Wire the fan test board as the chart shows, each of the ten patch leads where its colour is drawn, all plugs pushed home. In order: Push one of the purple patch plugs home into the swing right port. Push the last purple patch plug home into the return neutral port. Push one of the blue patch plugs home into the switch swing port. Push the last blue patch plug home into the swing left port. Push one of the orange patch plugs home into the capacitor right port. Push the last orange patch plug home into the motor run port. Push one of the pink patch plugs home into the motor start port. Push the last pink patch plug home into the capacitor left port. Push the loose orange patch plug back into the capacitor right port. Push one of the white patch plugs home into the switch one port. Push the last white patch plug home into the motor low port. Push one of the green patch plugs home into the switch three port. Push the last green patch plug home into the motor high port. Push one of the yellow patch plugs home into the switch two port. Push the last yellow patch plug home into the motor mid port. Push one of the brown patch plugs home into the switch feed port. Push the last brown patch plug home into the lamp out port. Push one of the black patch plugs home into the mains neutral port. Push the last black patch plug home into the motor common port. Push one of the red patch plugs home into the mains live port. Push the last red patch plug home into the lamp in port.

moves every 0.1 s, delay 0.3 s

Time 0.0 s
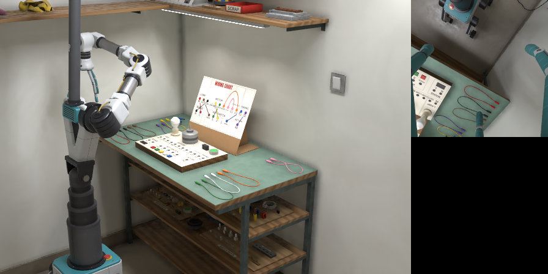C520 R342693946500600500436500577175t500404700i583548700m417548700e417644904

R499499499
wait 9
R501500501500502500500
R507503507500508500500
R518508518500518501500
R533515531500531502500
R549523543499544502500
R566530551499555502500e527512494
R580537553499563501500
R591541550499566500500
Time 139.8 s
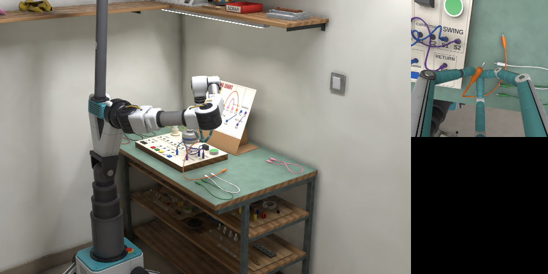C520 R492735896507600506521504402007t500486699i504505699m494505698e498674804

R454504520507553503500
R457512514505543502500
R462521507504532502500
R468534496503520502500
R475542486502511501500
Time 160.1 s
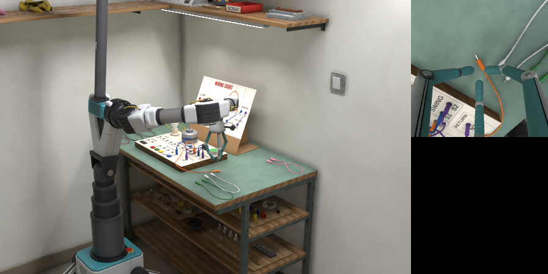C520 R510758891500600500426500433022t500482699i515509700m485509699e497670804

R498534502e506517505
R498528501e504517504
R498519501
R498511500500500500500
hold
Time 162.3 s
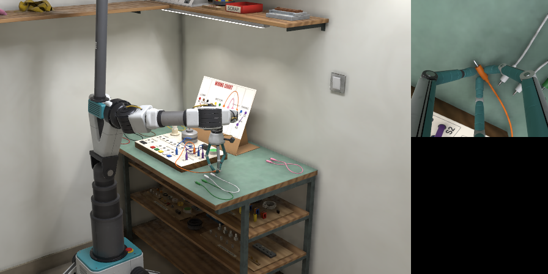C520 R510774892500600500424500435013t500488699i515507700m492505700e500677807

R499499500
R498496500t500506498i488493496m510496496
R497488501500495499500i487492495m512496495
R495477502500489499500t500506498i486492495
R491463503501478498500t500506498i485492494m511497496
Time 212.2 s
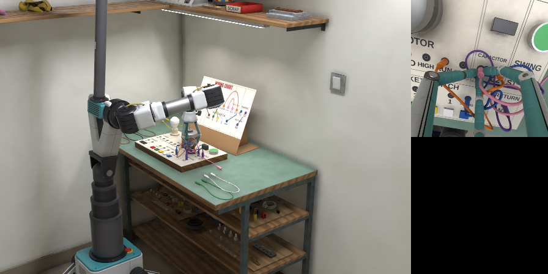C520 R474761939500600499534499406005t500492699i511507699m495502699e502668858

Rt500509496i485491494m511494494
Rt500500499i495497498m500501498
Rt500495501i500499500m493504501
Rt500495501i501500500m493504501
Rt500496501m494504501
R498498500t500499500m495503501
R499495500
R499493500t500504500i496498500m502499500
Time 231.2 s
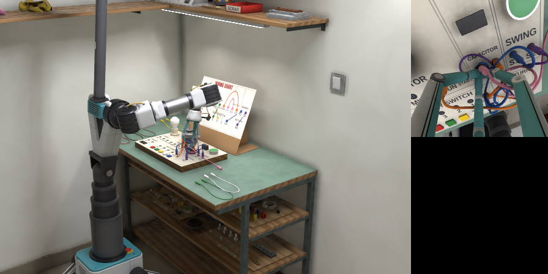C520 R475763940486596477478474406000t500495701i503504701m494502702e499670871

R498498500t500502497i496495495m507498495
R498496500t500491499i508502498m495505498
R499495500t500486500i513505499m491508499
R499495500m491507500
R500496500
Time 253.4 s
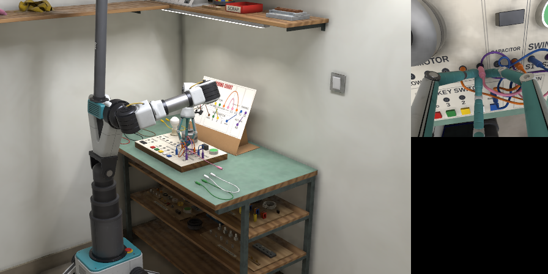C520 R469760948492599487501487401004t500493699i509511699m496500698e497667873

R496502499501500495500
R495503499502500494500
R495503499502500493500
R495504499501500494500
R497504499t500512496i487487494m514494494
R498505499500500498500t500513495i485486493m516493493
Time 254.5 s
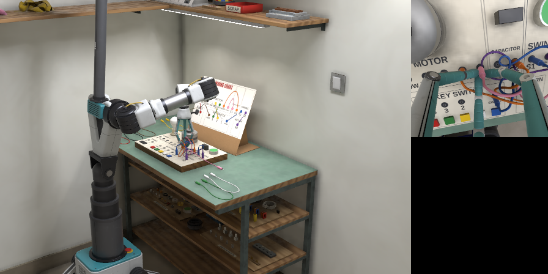C520 R468761947502599489499489401003t500493698i508511699m496500698e496664875

R500505500
R500506500
R500505500
hold
hold
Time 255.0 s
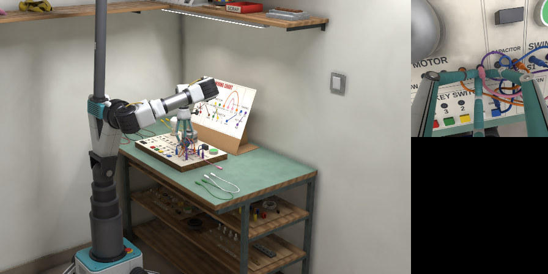C520 R468762947503599489499489401003t500493698i508511698m496500698e496664875

hold
R499504499
R499502499
R499500499t500514495i485485493
Rt500508497i490488495m510496495
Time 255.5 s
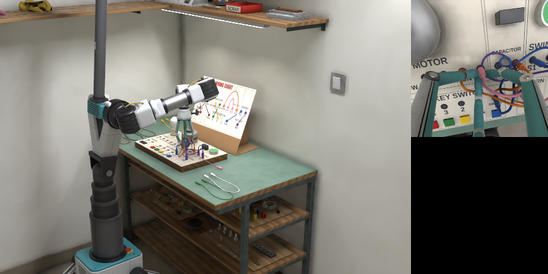C520 R468762947503599489499489401003t500493698i508511698m496500698e496665875

Rt500498500i499493499m499503499
Rt500492501i505497501m491508501
Rt500491501i506498501m490509502
Rt500493501i506499501m489508502
Rt500498501i504499501m492506502
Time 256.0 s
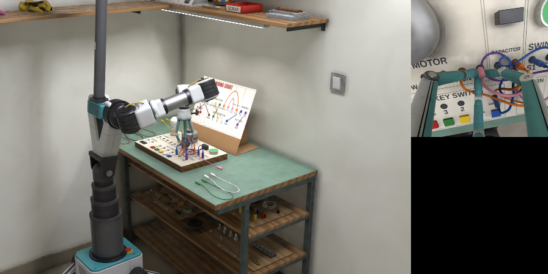C520 R468762947503599489499489401006t500490698i509509699m495501697e496665875

R498496500i501500500
R499493500t500501500i499500500
R499488501
R499484501t500499500i500501500
R499479501t500499500
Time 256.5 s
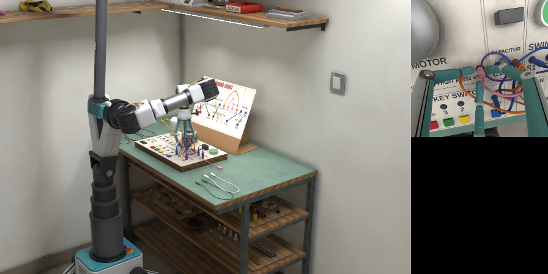C520 R468762947502599489499489401023t500483700i515508700m483510700e496665875

R500474501m499500500
R501468500
R502464500m502498500e497483492
R504462498500501500500e497482490
R507463494501504500500e499484485
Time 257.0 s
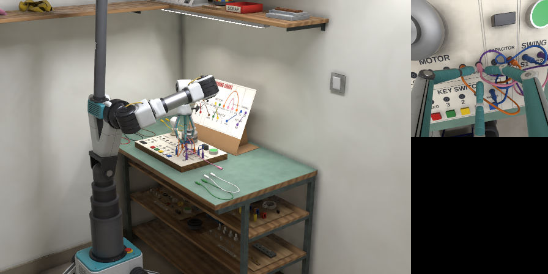C520 R469754947502599489500489401024t500483700i515509700m482511700e496662874

R514470484502510500500e504488472
R521479473504517500500
R528488463505523500500
R531493457506526500500
R532497456505525500500
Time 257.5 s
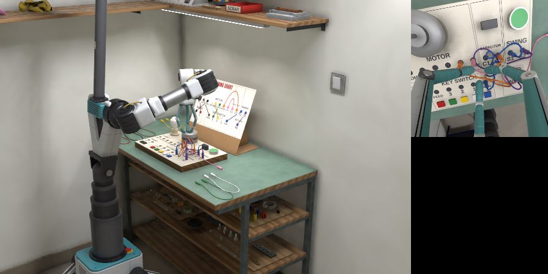C520 R472740944502600491493491401022t500483700i515509700m484509700e495654868

R530501457504522499500
R525507462503515499500e504509450
R521512467501509499500e502508459
R515512475
R510511482
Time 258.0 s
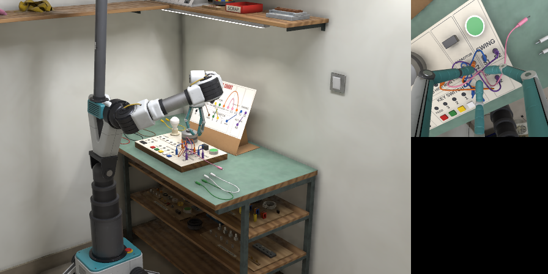C520 R486738927500600499459499409022t500483700i515509700m484509700e500655843

R505506491500500500500
hold
hold
hold
R498505500t500501500i499499500m501499500
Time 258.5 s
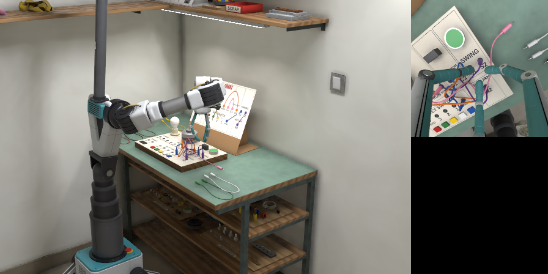C520 R492743918500600500454500411022t500483700i515509700m484509700e500658831

R498513500
R498524499
R499530500
R498531500
R498528500
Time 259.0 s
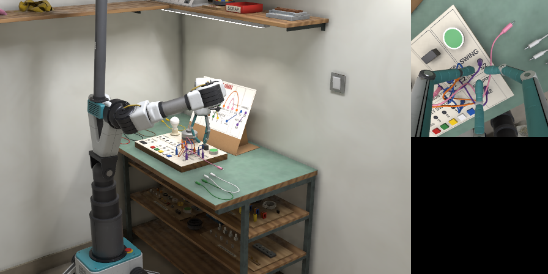C520 R492745918500600500454500411020t500483700i514508700m485508700e500659831

R498523500
R499519499
R499515500
R499511500
R499506500
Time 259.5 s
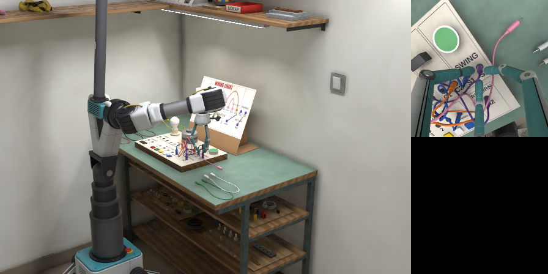C520 R492758918500600500454500411020t500483700i514508700m485508700e502664832

hold
hold
R498499500t500504500i497498500m504498500
Rt500506500i495497500m506497500
Rt500506500i495497500
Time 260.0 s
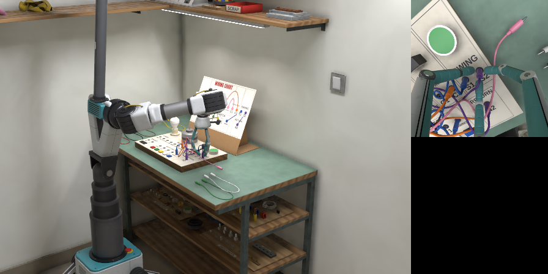C520 R492762918500600500454500411020t500483700i514508700m485508700e503667833

Rt500506500i495497500m506497500
Rt500501499i499500499m506497499
Rt500504498i495497498m505497498
Rt500509496i489494495m509495495
Rt500510497i488493495m510494495
Rt500509497
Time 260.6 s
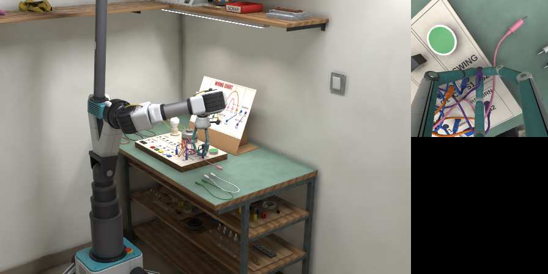C520 R492762918500600500454500411009t500489700i510506700m492505700e503667832

hold
Rm510494496
Rm511494496
hold
Rt500509497m511494495
R499498500500499500500i488492495
R499498500500493500500t500510497m512493495e500500498
R499499500500486500500
R499499500500480500500i487492495
R498499500500479500500m513493495
R499499500500478500500
R499499500500478500500
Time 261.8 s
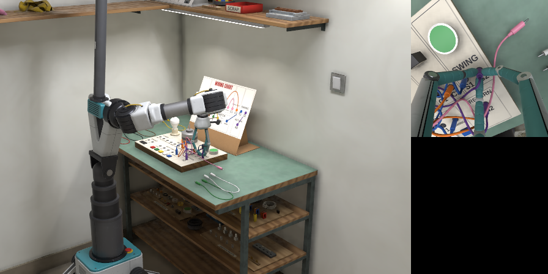C520 R492762918500600500460500408007t500490699i509505699m492504700e503666832

R499499500500478500500t500511496i488490494m514494494
R499499500500478500500m515494494
R499499500500478500500i486491494m514492494
R499499500500478500500m515492494
R499499500500478500500t500512496
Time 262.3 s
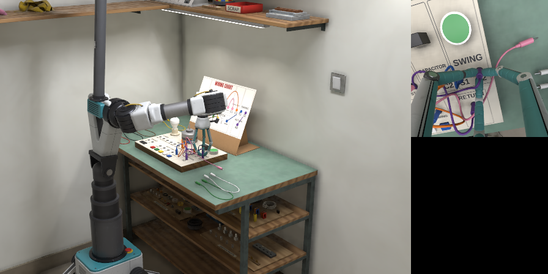C520 R492762918500600500492500400007t500490699i508506699m491504700e503668832

R498500501500480499500e500498499
R498500500500486499500
hold
R499499500500497500500
hold
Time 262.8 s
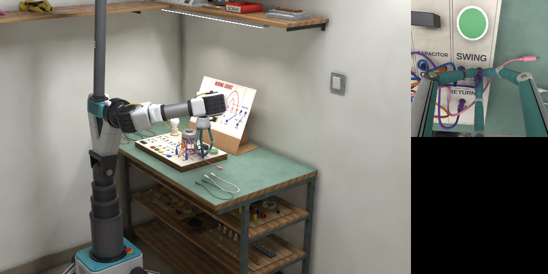C520 R492762918500600500524500403007t500490699i508506699m491504700e503669832

hold
hold
R499500499503500502500
R499500499506499504500
R500500498508494505500
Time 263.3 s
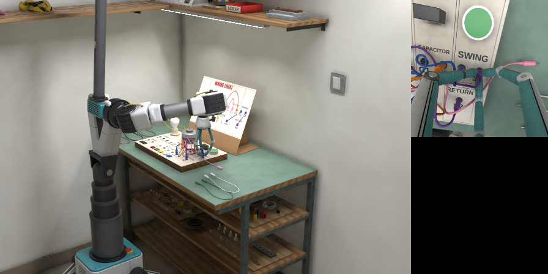C520 R492762918500600500530500405007t500491699i508506699m491504700e503668832

R500500498509487505500
R501500498510483505500
R501500498511481505500
R501500498511481504500
R500500498511480503500
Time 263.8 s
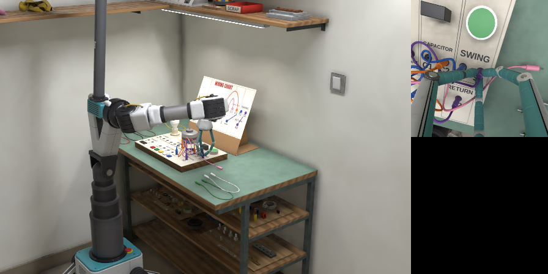C520 R492762917493599508538510408007t500491699i508506699m491504700e503671826

R500500499509480501500
R499500500506481499500
R499499501504481497500
R498499501503481496500t500510496i491491496m514496495
R498499501503481496500t500511496i490489496m516496494
